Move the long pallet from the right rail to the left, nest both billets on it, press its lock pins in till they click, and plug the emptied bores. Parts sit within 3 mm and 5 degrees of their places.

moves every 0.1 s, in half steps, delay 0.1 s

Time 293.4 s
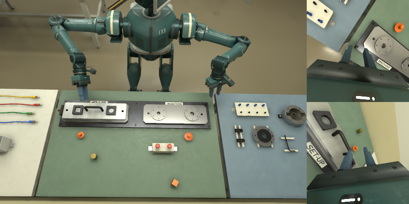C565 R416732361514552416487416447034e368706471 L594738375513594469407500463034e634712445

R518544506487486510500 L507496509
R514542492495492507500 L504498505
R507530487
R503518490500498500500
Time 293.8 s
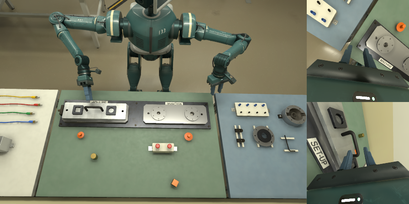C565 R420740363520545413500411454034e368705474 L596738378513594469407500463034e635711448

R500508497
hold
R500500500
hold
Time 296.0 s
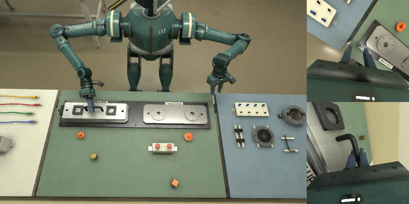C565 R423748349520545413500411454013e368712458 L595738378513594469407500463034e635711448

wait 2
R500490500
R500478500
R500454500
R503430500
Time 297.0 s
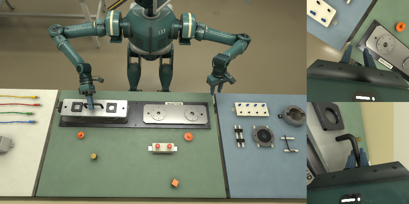C565 R426736349519546413500412453013e369711457 L595738377513594469407500463034e635711448

R606468503e521508420
R612474501e531512407
R614480502e543518400 L502500503
R614482502e552518398
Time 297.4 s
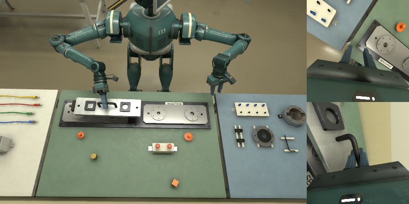C565 R447733349519546413500412453013e373713441 L595738377513594469407501463034e635711448

R614482502e561514399
R614482502e575514401
R612482503497498500500e582510407
R612482503e590504414
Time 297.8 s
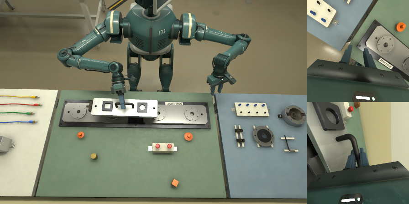C565 R471733349519546413500412453013e386718420 L596738377513594469407500463034e635711448

R612482503e596504422
R612482503e598500431
R612482503499498498500e603494440
R612482503e607494449
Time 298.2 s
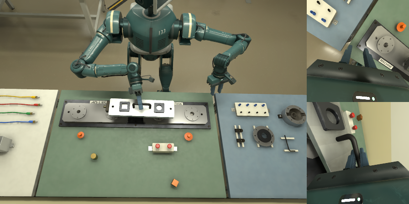C565 R494733349519546413500412453013e406719403 L596738377513594469407500463034e635711448

R612480503e607494459
R611482505e609486467
R611484505e604462474
R608486504e602436481
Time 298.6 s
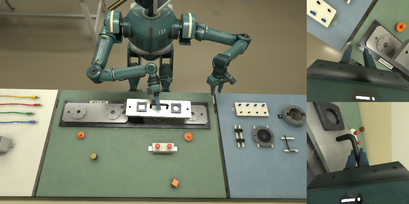C565 R518733349520546413500412453013e429719394 L596738377513594469407500463034e635711448

R595490504e593428488
R579496504e577454498
R555500502e555468502
R535506503e538474503
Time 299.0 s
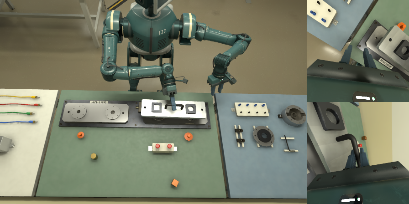C565 R537735349520546413500412453013e449709392 L596738377513594469407500463034e635711448

R514502502e517482502
R501498502e506492501
R496494501e497498500
Re500494500
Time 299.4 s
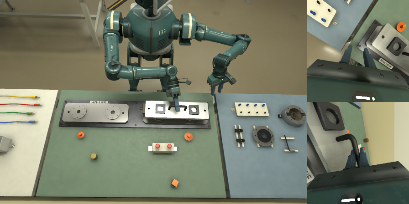C565 R541739349520546413501412453013e454706392 L596738377513594469407500463034e635711448

R498486504
hold
hold
hold
hold
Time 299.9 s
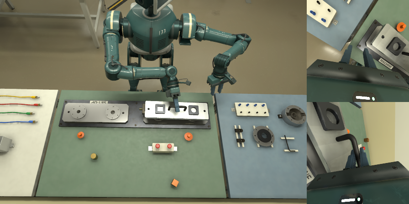C565 R540740349520546413501412453013e454706392 L596738377513594469407500463034e635711448

R498478504
R498476504
hold
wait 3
R501486507496500498500e506490501
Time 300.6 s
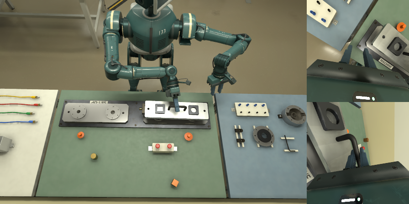C565 R540739349520546413501412453013e454706392 L596738377513594469407500463034e635711448

R501488507493500498500e503488500
R502490509492498496500e501480502
R499492506e498482501 Le500502500
R498494504e500494500
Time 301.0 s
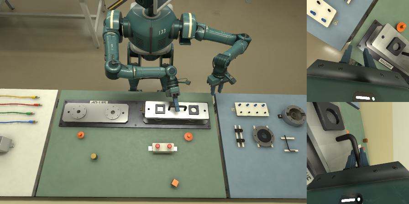C565 R541740349522542412499410456013e454704392 L596738377513594469407500463034e635711448

R498492504497500500500e497496500
R499496506
R501496504e503500500
R500492503e503492500
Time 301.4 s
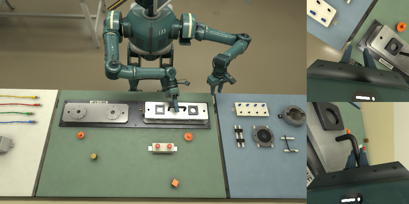C565 R540742349522542412500410456013e454705392 L596738377513594469407500463034e635711448

R498494504e501484502
R499496506e504478502
R499498506e507482502
R499498506e506494501
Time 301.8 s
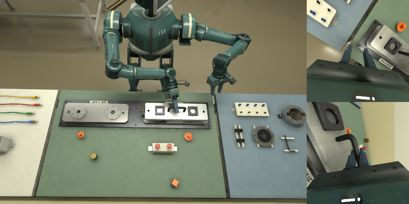C565 R540745349522542412500410457013e455703392 L596738377513594469407500463034e635711448

R499496506e503498500
R499494506e503498500
R501494504e503500500
R500496503e500502500
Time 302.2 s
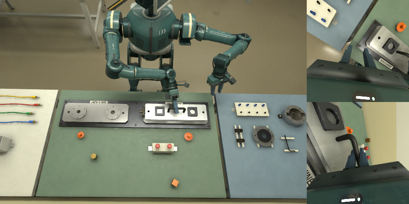C565 R540747349521542412500410457013e456703393 L596738377513594469407500463034e635711448

R498496504e500500500
R499498506e500500500
R499500506e503502500
R501502504e503504500
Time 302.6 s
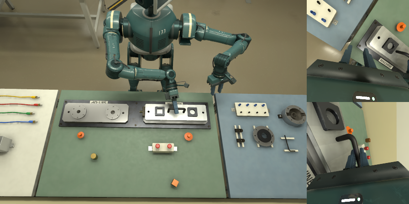C565 R540748349522541412500410457013e456704392 L596738377513594469407500463034e635711448

R498490504
hold
hold
hold
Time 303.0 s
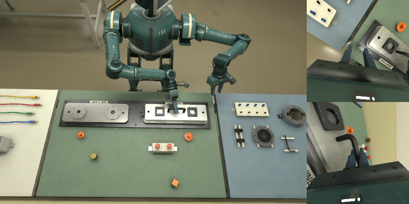C565 R540748349522542412500410457013e456704392 L596738377513594469407500463034e635711448

hold
hold
R498490504500500500500
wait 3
R498498501500500500523 L492486496500500500524
L482476486500502500500
L459478461497510500500
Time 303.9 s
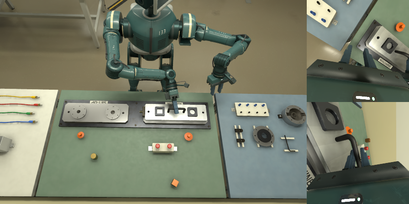C565 R540747349522541411499409458021e456704392 L595736377513594469407500463039e635711447

R499508506 L438488437496520501500
R497502515500500500500 L422500424493530501500
R493490531 L415506422493536501500
R486472557 L414512420493538501500
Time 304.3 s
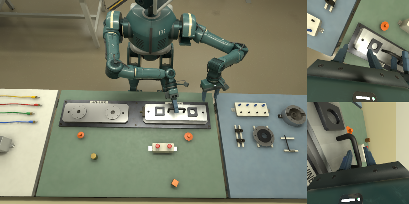C565 R540746351522541411499409458036e456704392 L582735364507593464402499479058e629714432

R477462577502502499522 L416514419491538502500
R456460583505510493500 L414516420490538500500
R436464573509518488500e475454504 L414516420490538500500
R420478547512526483500e468440508 L413516418490540500500
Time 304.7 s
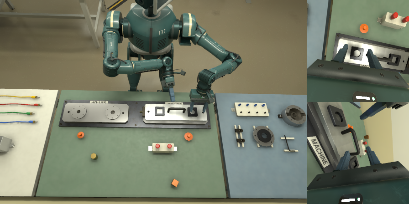C565 R533739366520542412495410456054e453700393 L564738347496591459400498506058e618718417

R413490522514530479500e458454508 L413514418491540502500
R413502502515532478500e448466508 L414516420491538502500
R414508491515532478500e442480507 L414516420491538502500
R418510483514532479500e434502504 L415516422491536502500
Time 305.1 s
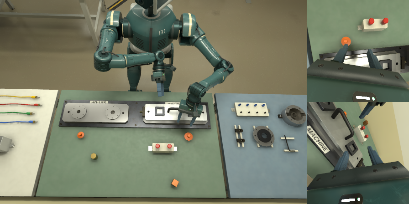C565 R516737370509548413472417451058e444690394 L546741330484589457406498533058e605720405

R420512479514532479500e431518503 L419514423491532502500
R419514477514532479500 L435512437493522501500
R419514477514530479500 L453508453496512501500
R421512478514530479500 L473504473
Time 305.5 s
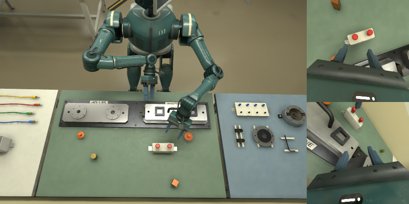C565 R499740366498556418449428452058e430692395 L531744316475587458414500551058e589719397

R423514479514530479500 L486502486
R423514479514530479500
R423514479514530479500
R421512478514530479500
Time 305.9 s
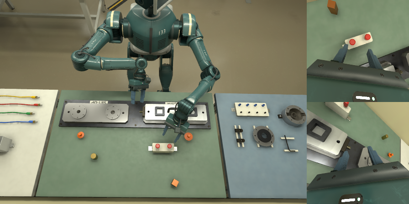C565 R483742361491566425429443459058e415697399 L528744313474587458415500552058e584719395

R423512479514530479500
R424514478514530479500e443510535
R424512478514532479500e446514535
R424512478513532477500e446522538
